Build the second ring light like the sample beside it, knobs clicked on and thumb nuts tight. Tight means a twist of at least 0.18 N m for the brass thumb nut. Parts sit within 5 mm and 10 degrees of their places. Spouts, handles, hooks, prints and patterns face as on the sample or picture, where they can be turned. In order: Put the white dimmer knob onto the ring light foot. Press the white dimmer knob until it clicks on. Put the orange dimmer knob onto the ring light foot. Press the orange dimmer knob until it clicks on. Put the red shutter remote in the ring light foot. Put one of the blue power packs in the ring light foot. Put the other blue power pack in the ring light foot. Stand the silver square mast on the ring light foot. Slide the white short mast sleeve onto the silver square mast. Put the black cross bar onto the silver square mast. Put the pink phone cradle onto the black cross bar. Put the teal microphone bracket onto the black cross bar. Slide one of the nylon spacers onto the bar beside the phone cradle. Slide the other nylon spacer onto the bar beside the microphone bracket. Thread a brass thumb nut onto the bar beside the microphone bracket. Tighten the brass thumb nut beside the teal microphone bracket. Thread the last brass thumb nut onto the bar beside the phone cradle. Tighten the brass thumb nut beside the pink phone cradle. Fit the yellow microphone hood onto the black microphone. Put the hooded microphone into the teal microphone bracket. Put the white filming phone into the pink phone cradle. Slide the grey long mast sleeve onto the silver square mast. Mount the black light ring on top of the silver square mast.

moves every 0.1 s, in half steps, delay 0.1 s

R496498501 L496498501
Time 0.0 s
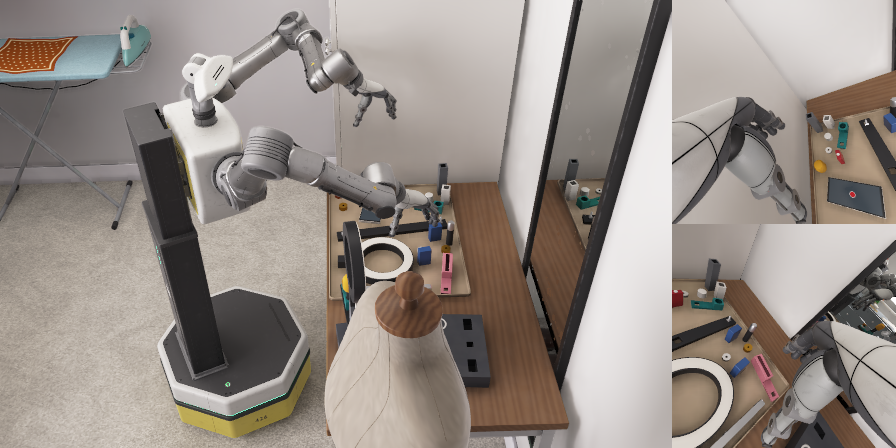C541 R539820615500600500591500542104t509490633i525612635m507613635r489613631e451724570 L518793710500600500409500458104t509510633i525388635m506387635r489387631e456751780

hold
Lr499511501
Lr499545493
Li501500500r500562468
Lr501551444
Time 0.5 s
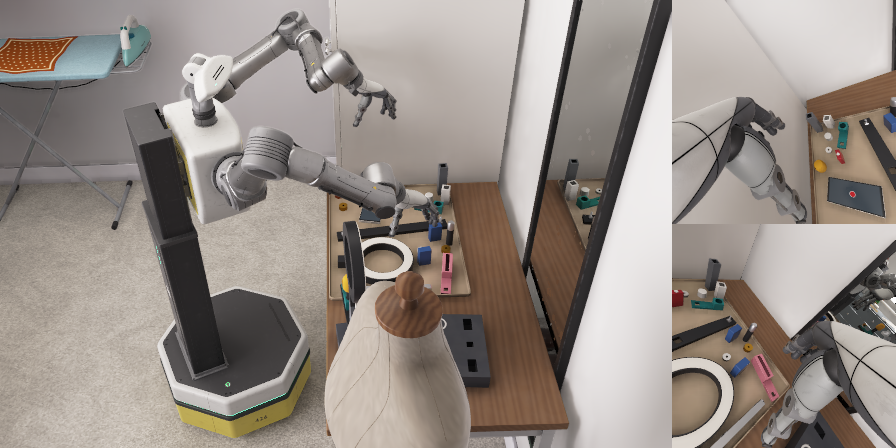C541 R539820615500600500591500542104t509490633i525612635m507613635r489613631e451724570 L518793710500600500409500458104t509510633i525388635m506387635r487435620e456750780

Lr502522452
hold
Lr500499492
Lt500498501i500501500
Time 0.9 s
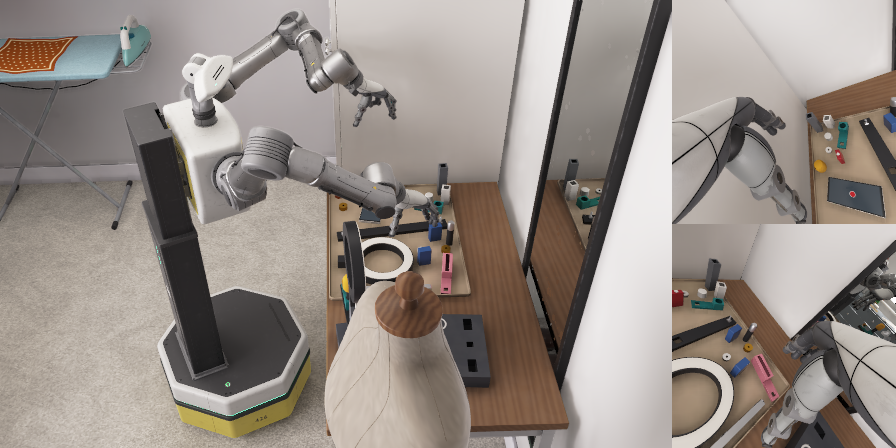C541 R539820615500600500591500542104t509490633i525612635m507613635r489613631e451724570 L518793710500600500409500458104t509510633i526388635m506387635r489457572e456750780

R496490501 L496492501t501494501i500504501m500504500
R494480501500498500500 L494480501500498500500t501491501i500507501m500507500
R484466499498494498500 L488460503500496500500t502491500i500509500m500510500
R467452499496490499500 L482438502500494500500i500510500m500510500
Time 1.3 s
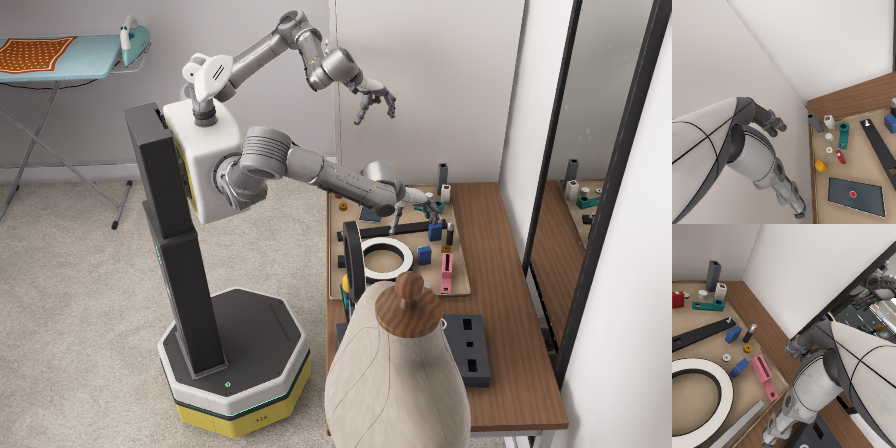C541 R538817615500600499590500544104t509490633i525612635m507613635r489613631e448724570 L518789710499600500410500456089t510501635i526396636m506395635r489456571e455748780

R444442498494484501500 L471416500500490498500i500509499m500510500e472434484
R421442495494480501500 L463400500500486498500t501497499i500510500m500510500e454406475
R408448489492476502500 L459392499500486500500t501493500i500510500m500511500e442396470
R401450487492474502500e407524467 L457392501500484500500t502491500i500510500m500511500e442408468
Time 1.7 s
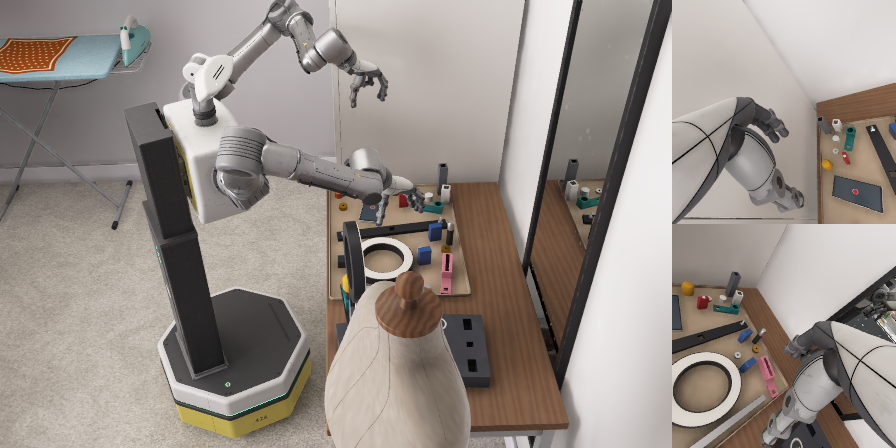C541 R524806614501600495583502556104t509490633i525612635m507613635r489613631e431722567 L511770710500600500414500449070t511495634i526409636m506408635r489456571e446731776

R402452484490472502500e412554445 L457396501500484500500t502490500i500505500m500505500e439414464
R404454482490472502500e422580431 L459398501500482500500t501495500i500501500e433414457
R405454478490472502500e438598430 L457394499502482500500t500488499i499507499m500507498r500500499e430418450
R405454478489470504500e455610432 L455394501502480500500t500499500i500502500m500502500r501500500e429426446
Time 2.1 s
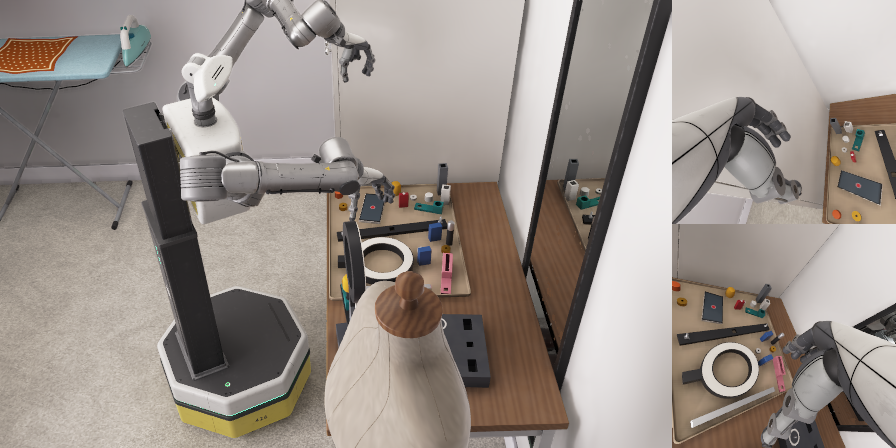C541 R504796610503599489570506571104t509490633i525612635m507613635r489613631e412737554 L503749710500600500421500438052t513485634i525416635m506416635r489456571e432713767

R405454478489470504500e472618438 L455394501500480500500t500499500r500500501e430432440
R405454478489472504500e491618447 L459396501500480500500t500500501e439444437
R405456476491474504500e504618454 L459394501502480500500e456460440
R404458472491476504500e519612463 L461396498502480500500t500499500e471472441
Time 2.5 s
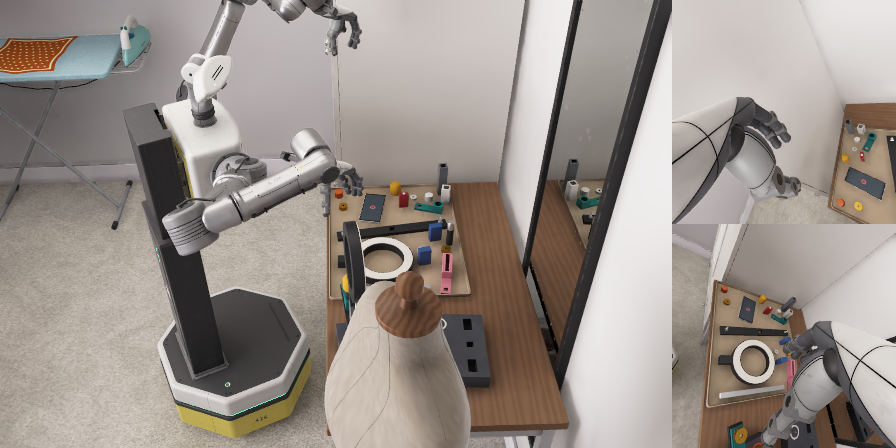C541 R485787604505598483554511583104t509490633i525612635m507613635r489613631e407762543 L494726710500600500431500427050t513482634i526416636m506416635r489456572e419701756

R405464467491478504500e532608470 L454428494500478500500
R404470463491480504500e546606476 L441480484500478500500
R410476464493486504500e550590485 L440534480502478500500
R421478468e543568493 L449574480502480500500e489498494
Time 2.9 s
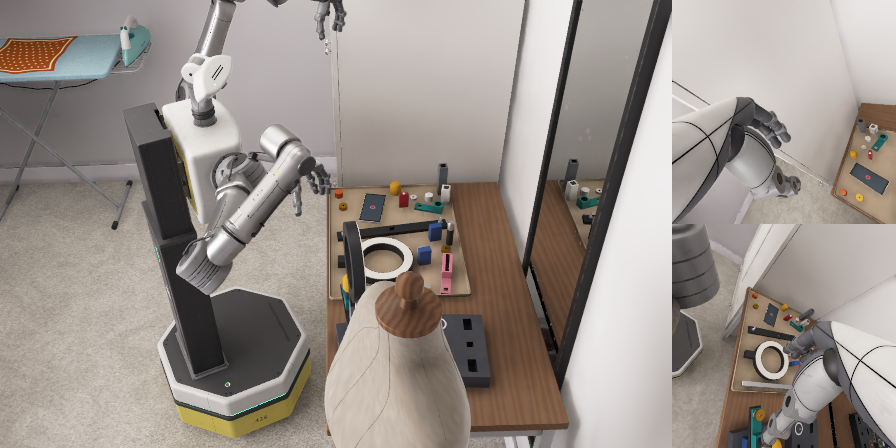C541 R466781596508597479542516589104t509490633i525612635m507613635r489613631e414785538 L484721706501600500444500417050t513482634i526416636m506416635r489456572e412697750

R440482478e530540498 L459596482500482500500e491496506
R461484488e516516499 L464602485498484500500e495494505
R476490495498500502500e506504499 L462604486500486502500e498496498
L460600484500486502500
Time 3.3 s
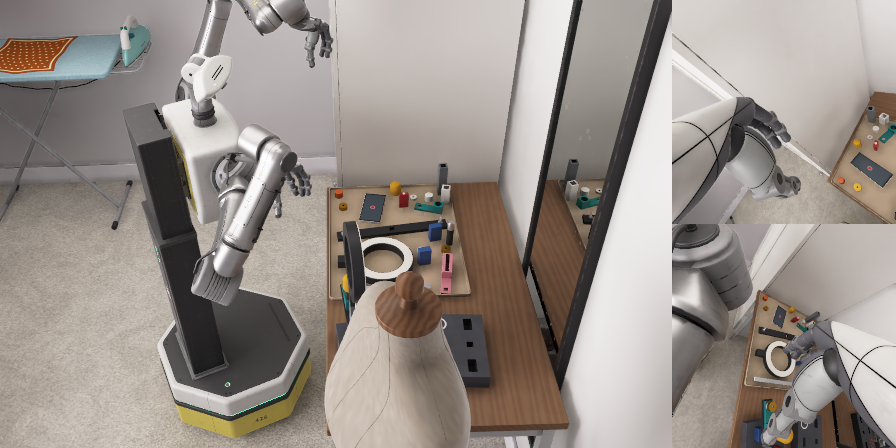C541 R457778593507597478542517589104t509490633i525612635m507613635r489613631e418791538 L476742703501600500454501411050t513482634i526416636m506416635r489456572e410696751

L457590483500490500500
L455576483498494500500e508502498
L456550487e506502499
L466522493
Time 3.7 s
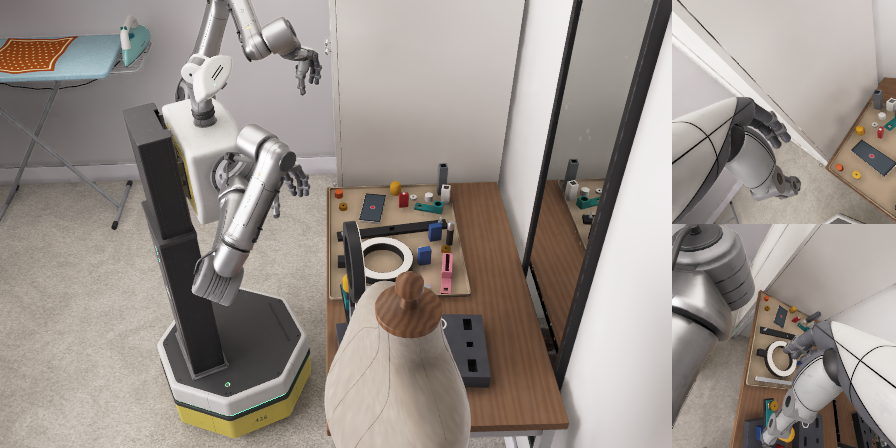C541 R457778593507597478542517589104t509490633i525612635m507613635r489613631e418790538 L468758699501600500459500409050t513482634i526416636m506416635r489456572e410696751

L477504497
hold
L496498499
L498498500500498500500
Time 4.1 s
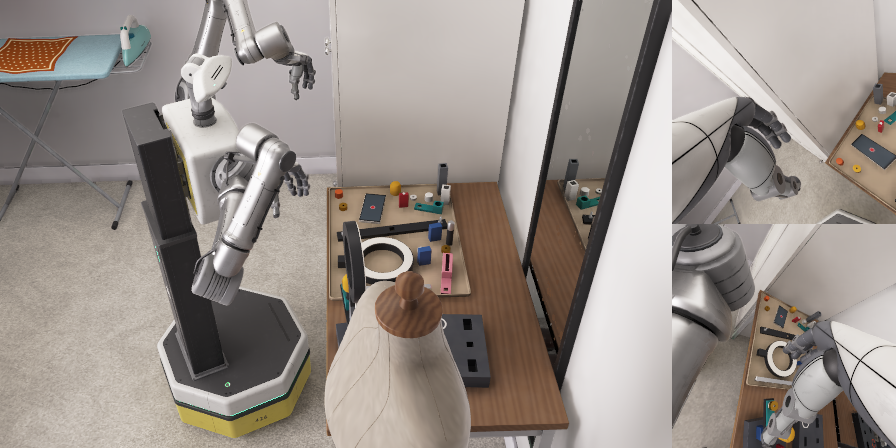C541 R457778593506597478542517589104t509490633i525612635m507613635r489613631e418790538 L465759698501600500459500409050t513482634i526416636m506416635r489456572e409696751

hold
hold
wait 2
R495496503 L494498501
L492498502
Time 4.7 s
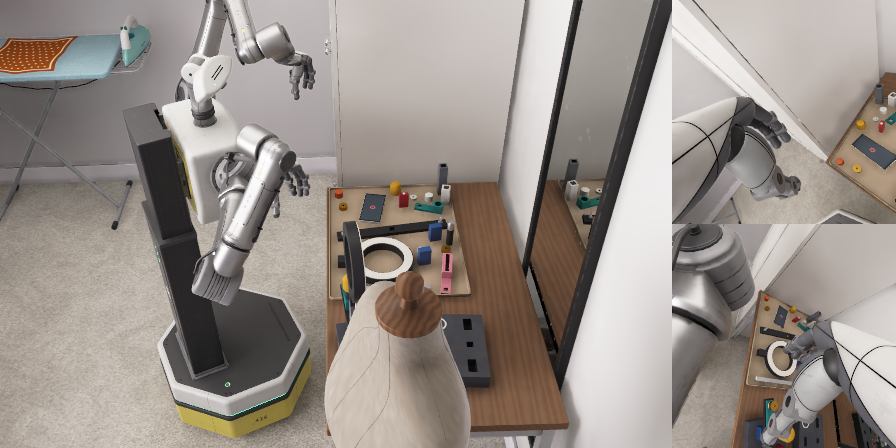C541 R456778593506597478542517589104t509490633i525612635m507613635r489613631e418790538 L465759698501600500460500408050t513482634i526416636m506416635r489456572e409696751

R494496501
hold
hold
hold
R498492502 L498492502
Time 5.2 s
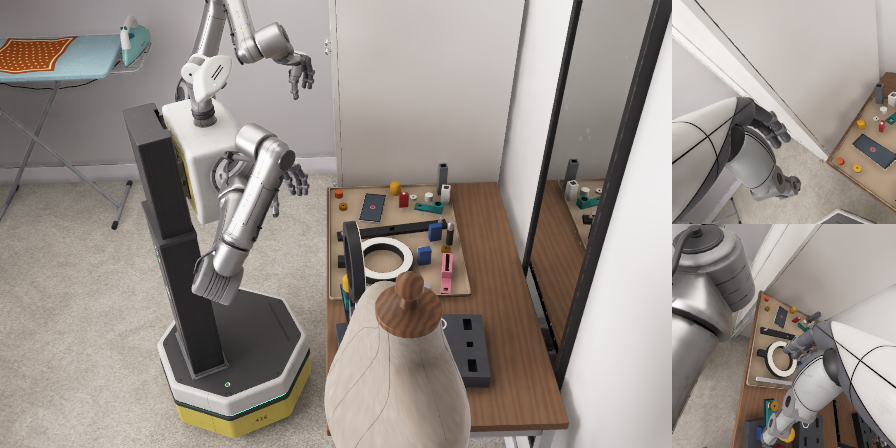C541 R456778593506597478542517589104t509490633i525612635m507613635r489613631e418790538 L464759698501600500460500408050t513482634i526416636m506416635r489456572e409696751

R497482503e500484500 L497482503e503484497
R497470503e498472500 L496470501e503468497
R496458501e498462500 L496458501e503458495
R496448501e502454500 L496450501e501458496
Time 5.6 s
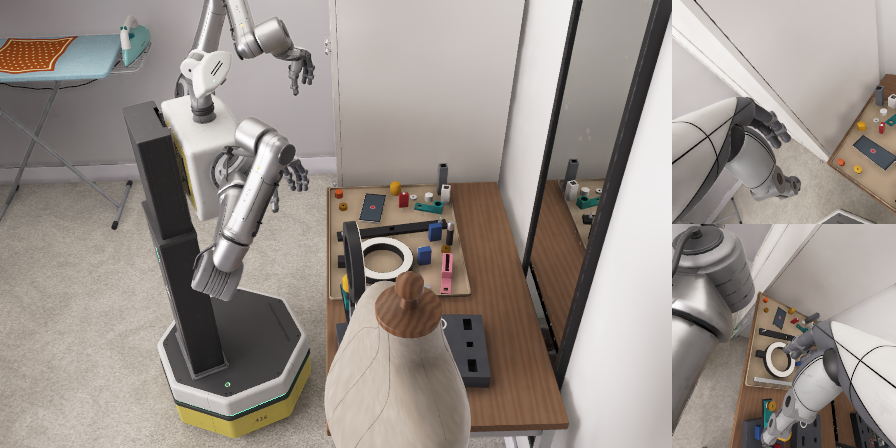C541 R456772593506597478542517589104t509490633i525612635m507613635r489613631e419784538 L465753698501600500460500408050t513482634i526416636m506416635r489456572e409690751

R496444501e504450499 L496446501e499456496
R496448501e502452500 L497448503e499456496
R498458500e498460500 L497456503e502458498
R498460502e498462500 L496458501e503458497
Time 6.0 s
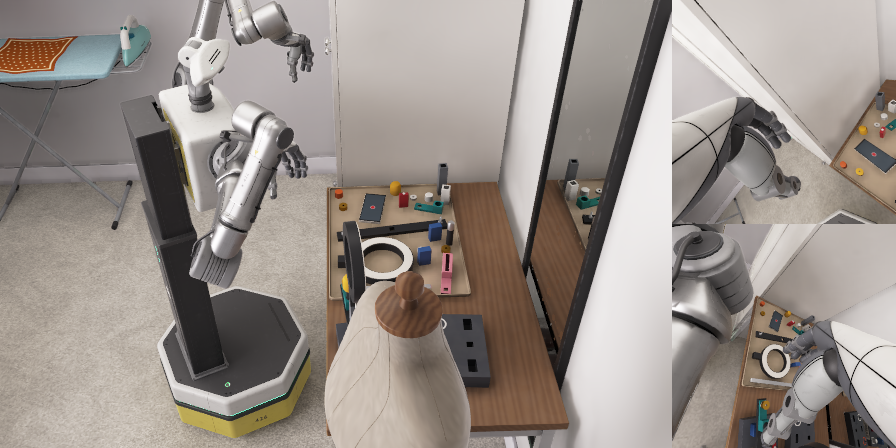C541 R456761593506597478542517589104t509490633i525612635m507613635r489613631e419774538 L464742699501600500460500408050t513482634i526416636m506416635r489456572e409681751

R497458503e498460500 L496458501e503458495
R496456501e498458500 L498456500e501458496
R496456501e498460500 L496456501e501458496
R496456501e500460500 L496458501e501458496
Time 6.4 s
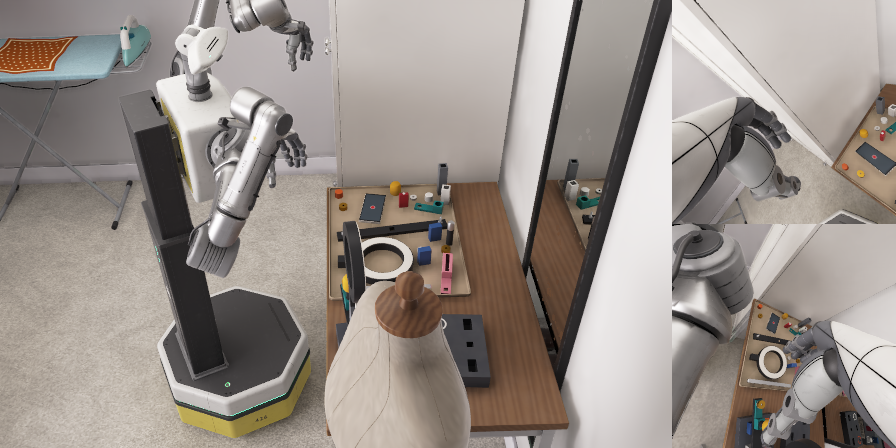C541 R456753593506597478542517589104t509490633i525612635m507613635r489613631e419765538 L465733698500600500460500408050t513482634i526416636m506416635r489456572e409672751

R496458501e500460500 L496460501e502458498
R496456501e498460500 L497458503e503458497
R497456503e498458500 L497456503e503458497
R497456503e498458500 L496456501e501458496
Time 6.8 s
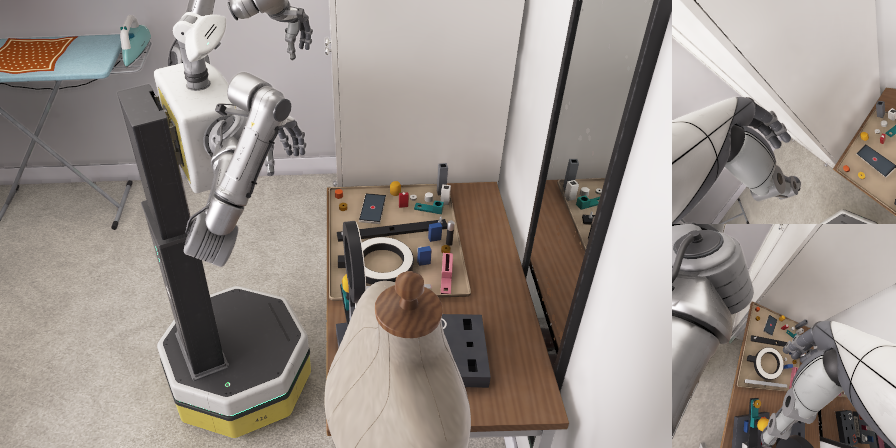C541 R456744593506597478542517589104t509490633i525612635m507613635r489613631e419756538 L465725698500600500460500408050t513482634i526416636m506416635r489456572e409663751

R496458501e498462500 L496458501e501458496
R496466501e496468501 L496466501e503458495
R496478501e494480501 L496478501e505468497
hold
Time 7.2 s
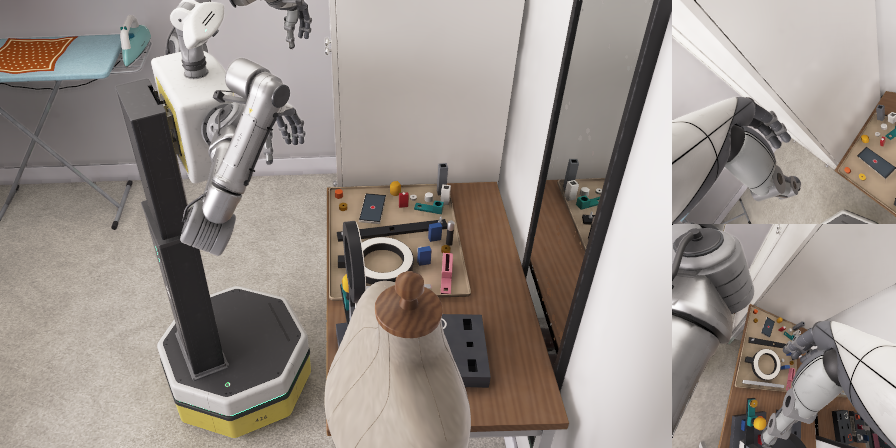C541 R456737593506597478542517589104t509490633i525612635m507613635r489613631e418749538 L464718698501600500460500408050t513482634i526416636m506416635r489456572e409655751

hold
hold
hold
hold
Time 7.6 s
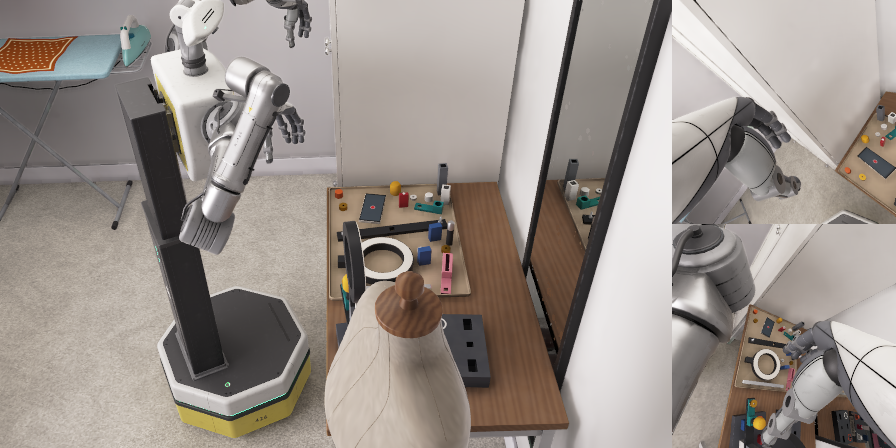C541 R456737593506597478542517589104t509490633i525612635m507613635r489613631e418749538 L465718698500600500460500408050t513482634i526416636m506416635r489456572e409655751

hold
B501495496
B503488490
B505481484
B506474478
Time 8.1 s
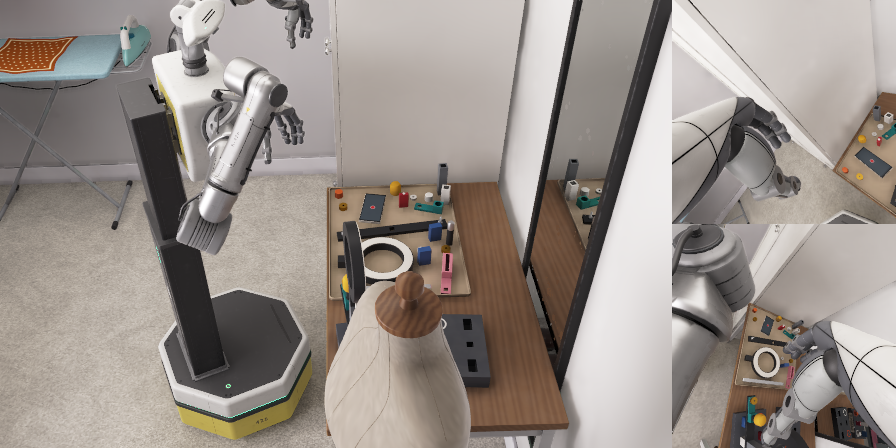C541 R456736588506597478544517588104t509490633i525612635m507613635r489613631e418749533 L467718694501600499457500410050t513482634i526416636m506416635r489456572e414655746

B507467472
B509461467
B510455462
B510450458
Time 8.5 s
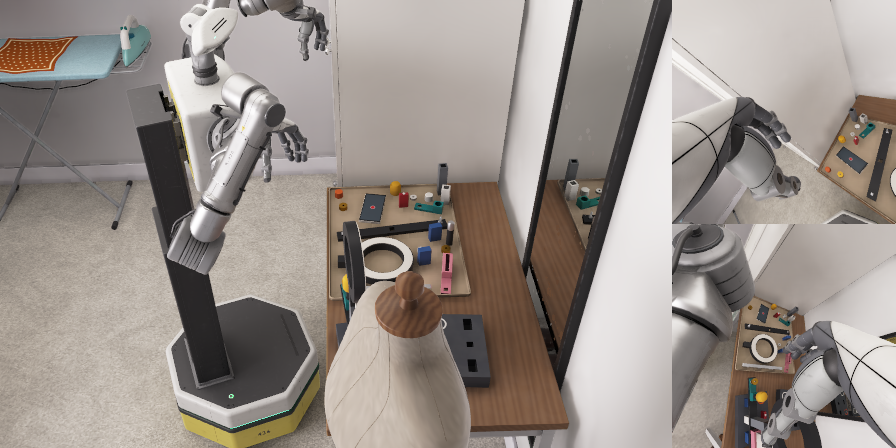C541 R458737568504597477552517584104t509490633i525612635m507613635r489613631e414749518 L479718672501600500449500414050t513482634i526416636m506416635r489456572e430655730

B511446454
B512442451
B512440449
B512438447
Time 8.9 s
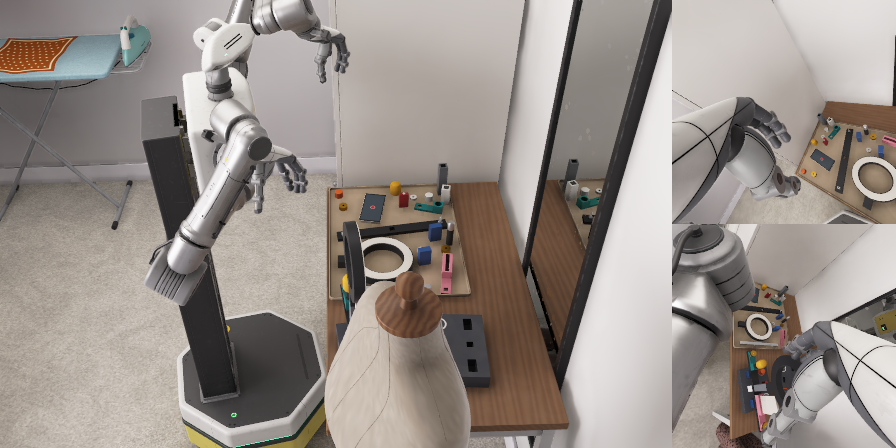C541 R456737538501597477563517575104t509490633i525612635m507613635r489613631e405749495 L491718638500600500437500422050t513482634i526416636m506416635r489456572e451655702

B513437446
B513437447
B512438448
B512440449
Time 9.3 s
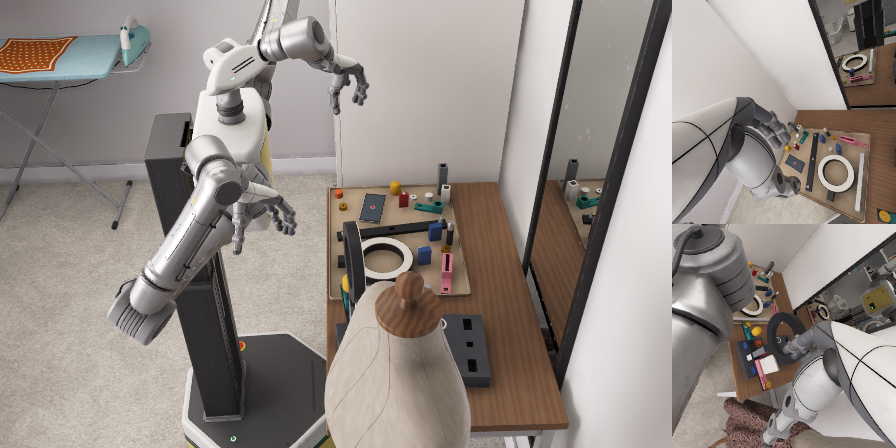C541 R449737506497597477574517565104t509490633i525612635m507613635r489613631e392749471 L499718599500600500426500433050t513482634i526416636m506416635r489456572e470655670

B512442451
B511446454
B510450458
B510456462
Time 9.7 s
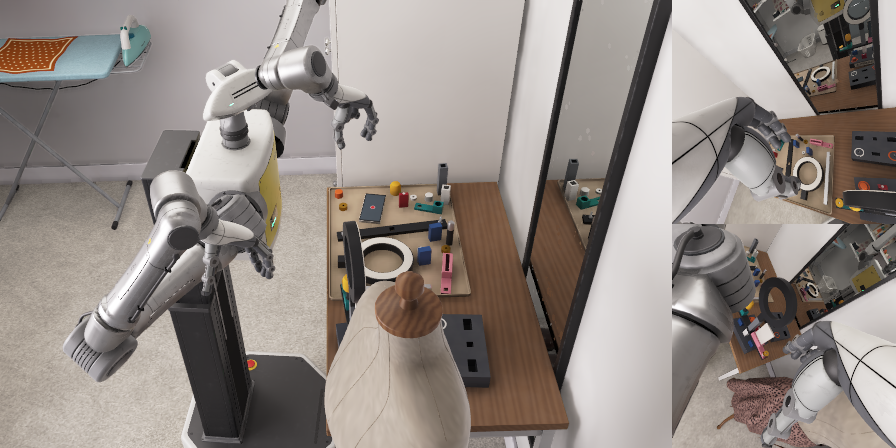C541 R439737479494597478582517554104t509490633i525612635m507613635r489613631e377749452 L501718564500600500418500443050t513482634i526416636m506416635r489456572e481655639

B509461467
B507467472
B506474478
B505481484
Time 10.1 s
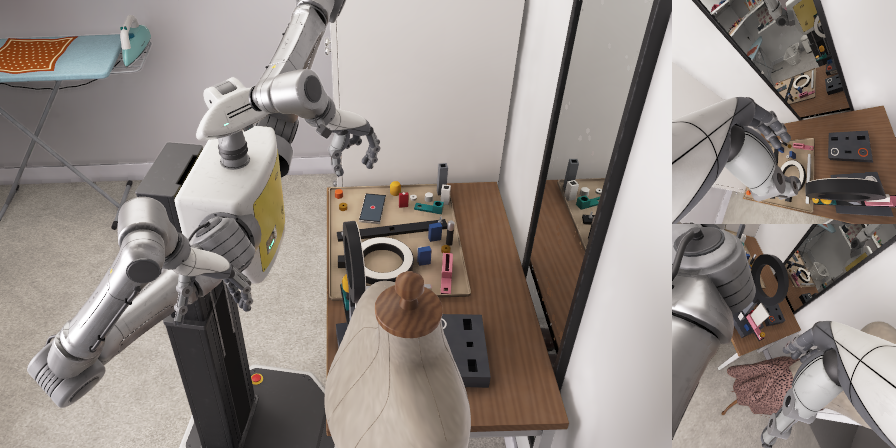C541 R430737463492597479587517547104t509490633i525612635m507613635r489613631e367749441 L500718543500600500413500451050t513482634i526416636m506416635r489456572e487655619

B503489490
hold
hold
hold
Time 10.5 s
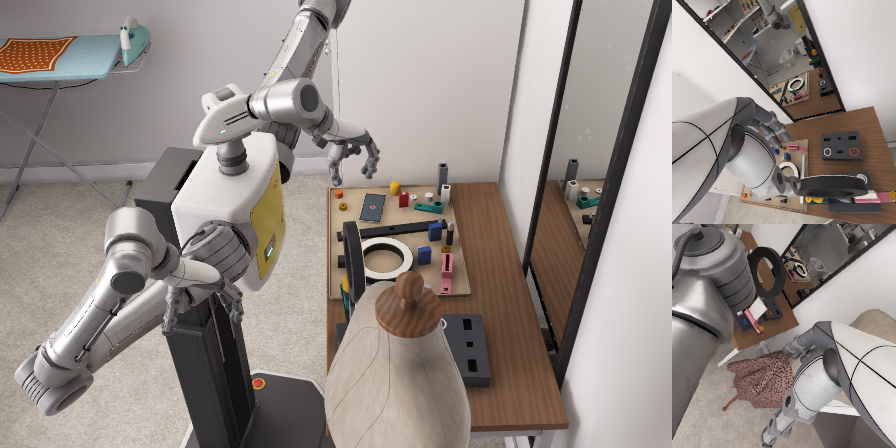C541 R429737460492597479588517545104t509490633i525612635m507613635r489613631e365749440 L500718539500600500412500452050t513482634i526416636m506416635r489456572e488655615

hold
hold
hold
hold
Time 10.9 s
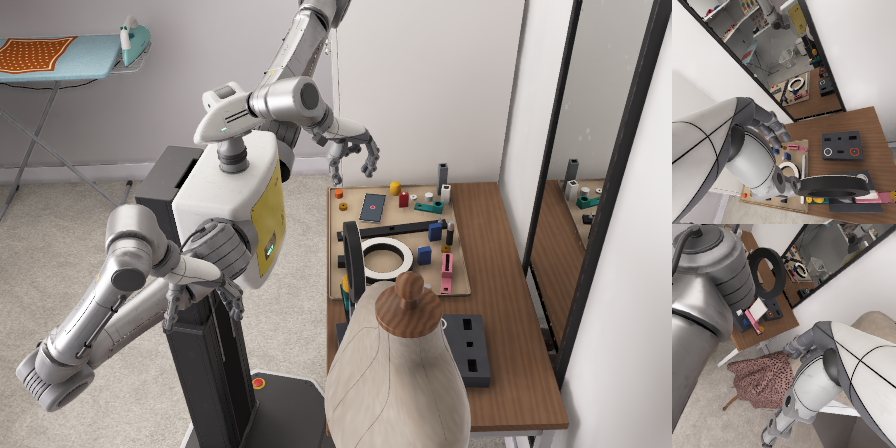C541 R429737460492597479588517545104t509490633i525612635m507613635r489613631e365749440 L500718538500600500412500452050t513482634i526416636m506416635r489456572e488655614

hold
hold
hold
hold
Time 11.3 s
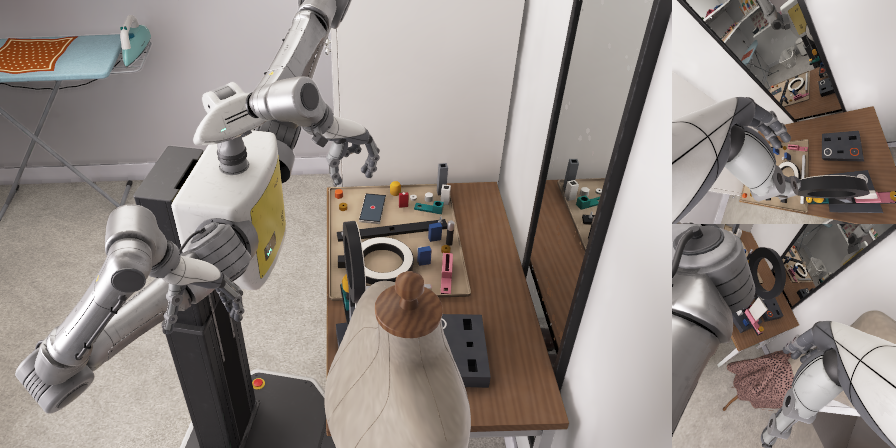C541 R429737461492597479588517545104t509490633i525612635m507613635r489613631e365749440 L500718539500600499412500452050t513482634i526416636m506416635r489456572e488655614

E508501
E530503
E561507
E594511
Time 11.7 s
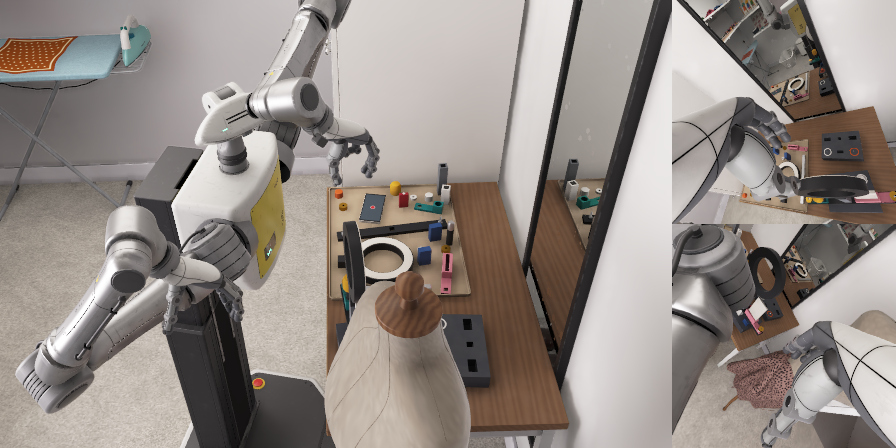C541 R429737460492597479588517545104t509490633i525612635m507613635r489613631e365749440 L500718539500600500412500452050t513482634i526416636m506416635r489456572e488655614

E623514
E643516
E651517
E647517
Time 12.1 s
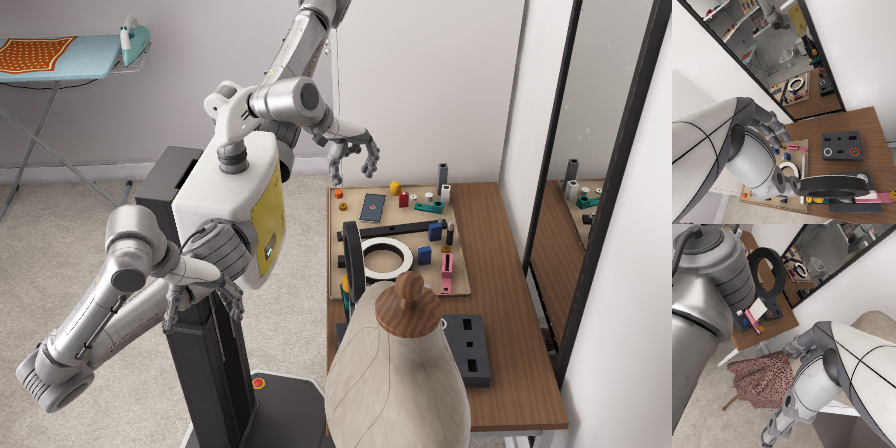C541 R429737460492597479588517545104t509490633i525612635m507613635r489613631e365749440 L500718539500600500412500452050t513482634i526416636m506416635r489456572e488655614

E632516
E607513
E573508
hold
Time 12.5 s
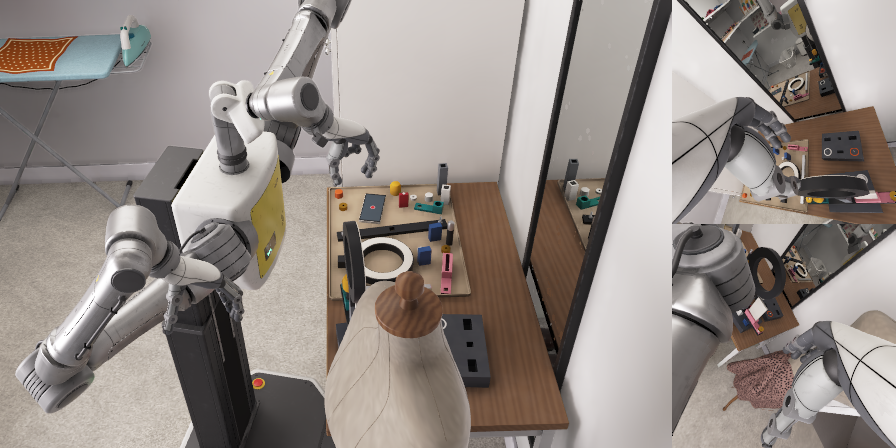C541 R429737460492597479588517545104t509490633i525612635m507613635r489613631e365749440 L500718539500600500412500452050t513482634i526416636m506416635r489456572e488655614

hold
hold
hold
hold
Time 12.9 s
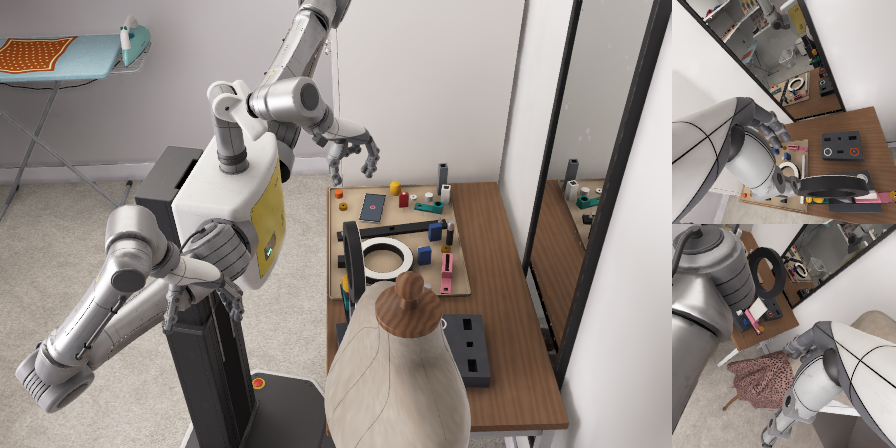C541 R429737460492597479588517545104t509490633i525612635m507613635r489613631e365749440 L500718539500600500412500452050t513482634i526416636m506416635r489456572e488655614

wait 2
L500488506t501497500i500504500m500503500
L503476510t501495500i500505500m500505500
L515464522i500505500m500505500
L532460541t500499500i500501500m500501500
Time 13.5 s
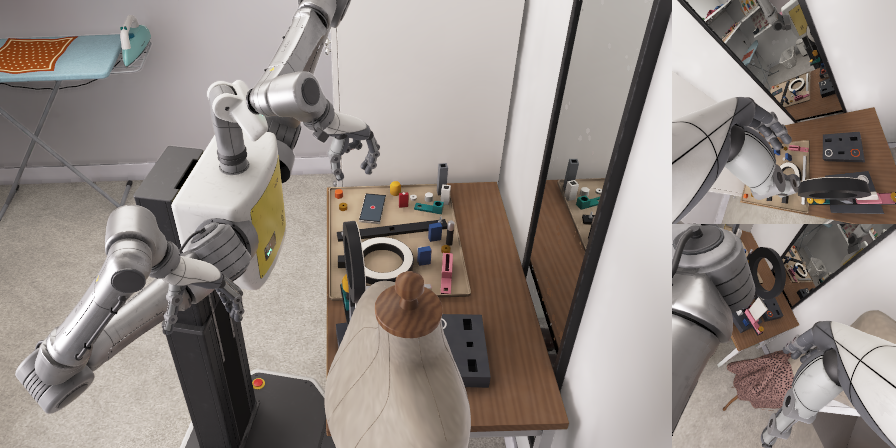C541 R429737460492597479588517545104t509490633i525612635m507613635r489613631e365749440 L501713540500600500412500452041t514478634i526421636m506421635r489456572e488655617

L553480561t501490499i500505499m500504499r500500498
L564508576t500499500i500501500m500501500r500501500
L569532580t500498500i500502500m500502500
L568544577t499503500i500498500m500500501r500500501
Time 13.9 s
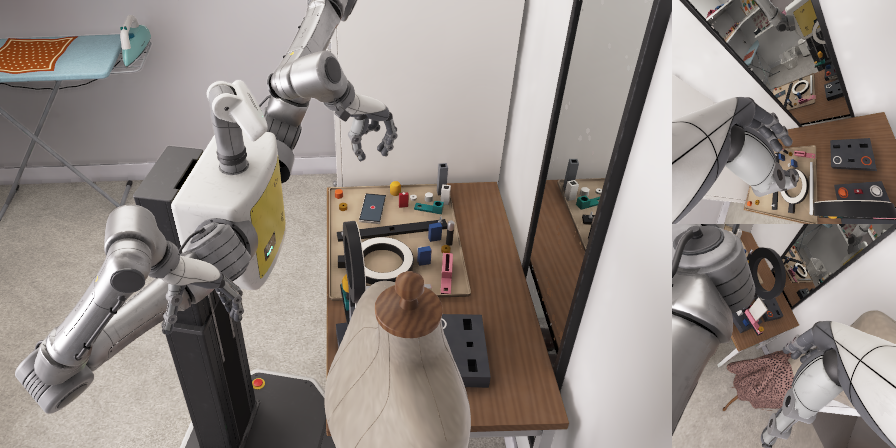C541 R429737461492597479588517545104t509490633i525612635m507613635r489613631e365749440 L514714554500600499412500452035t514475634i526424635m506423635r489457571e495658631

L566550572i500499500
L562552571
L559554572
L559556572
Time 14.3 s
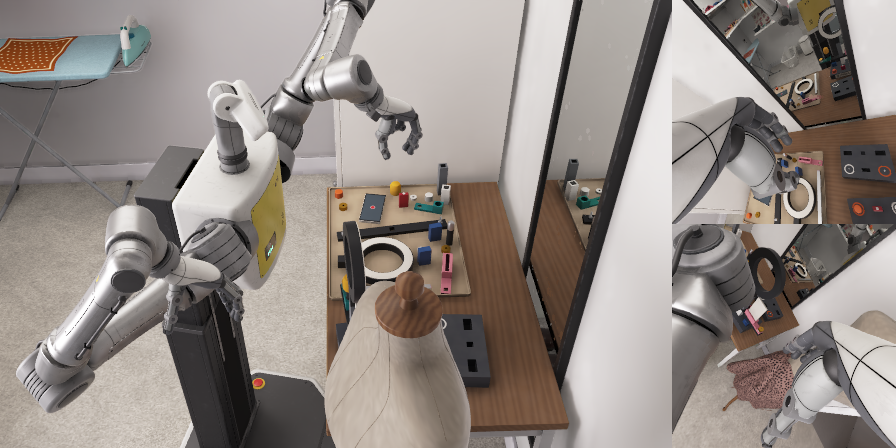C541 R429737460492597479588517545104t509490633i525612635m507613635r489613631e365749440 L528725569500600499412500452037t514476634i526423635m506423636r489457572e504666646

L561556574e525542566
L563554575
L560550576
L559546580
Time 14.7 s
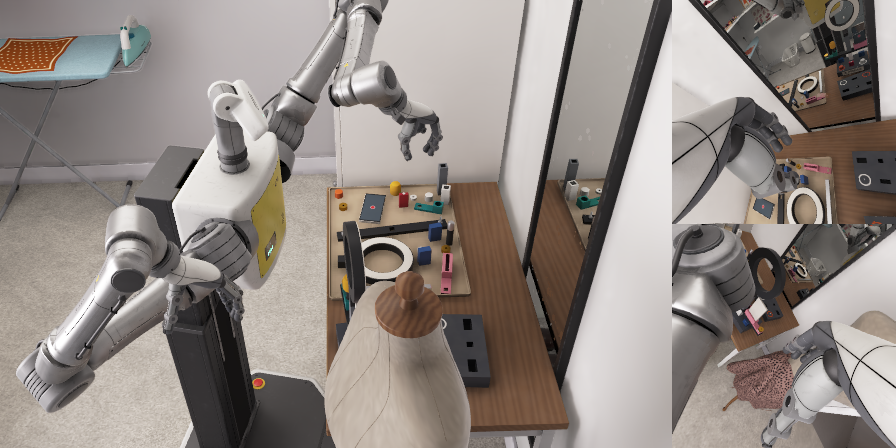C541 R429737460492597479588517545104t509490633i525612635m507613635r489613631e365749440 L541737584500600499412499452037t514476634i526423635m506423636r489457572e509676661

L559542585501496498500
L559538586501494498500
L555528590501490498500
L553518595501486498500e482542564
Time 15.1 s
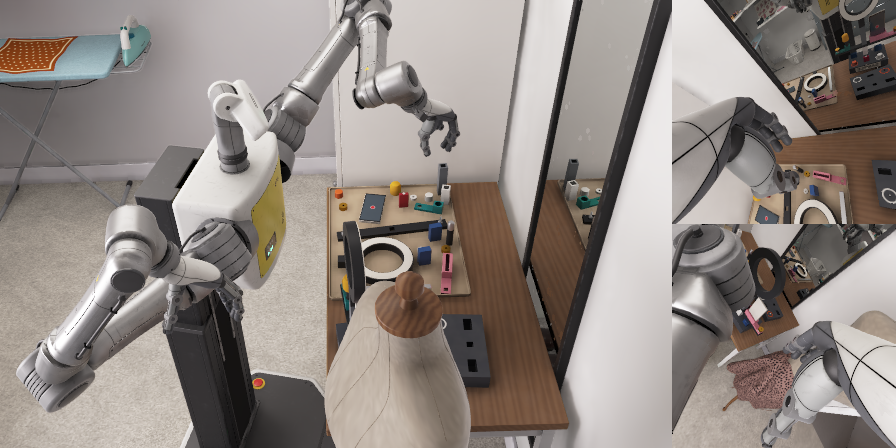C541 R429737460492597479588517545104t509490633i525612635m507613635r489613631e365749440 L554745602500600500414500449037t514476634i526423635m506423636r489457572e510688676

L547508601500484500500e472538562
L537508604500484500500e470538561
L528516606501482498500e469542559
L521530603501480498500e470544555
